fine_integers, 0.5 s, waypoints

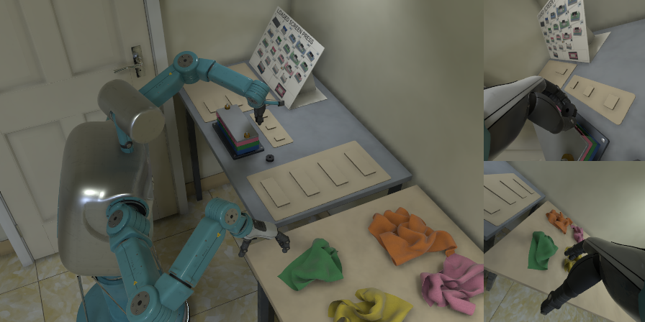R 474 -370 194, 0 0 -100, 100 0 0, 96, tips 15 -12 123, 21 106 124, 4 106 125. L 615 297 118, 0 0 -100, -13 -99 0, 26, tips 15 -28 124, 23 -69 125, 6 -67 124. Base. Camera 273 -1202 1318, 13 72 -68, 98 -20 -2
47379,-37038,19421,-22203,-22225,-15,9600,1504,-1203,12307,2122,10563,12425,405,10632,12533,61482,29674,11822,31312,-2069,11,2559,1543,-2753,12411,2326,-6890,12529,630,-6736,12450,0,0,0

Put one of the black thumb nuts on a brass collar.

47396,-37035,19401,-22206,-22224,0,9600,1500,-1198,12309,2123,10560,12426,403,10630,12534,54411,39506,13570,31383,1539,-96,1013,1673,-3846,12122,2219,-6097,12340,630,-6425,12348,5,16,-1
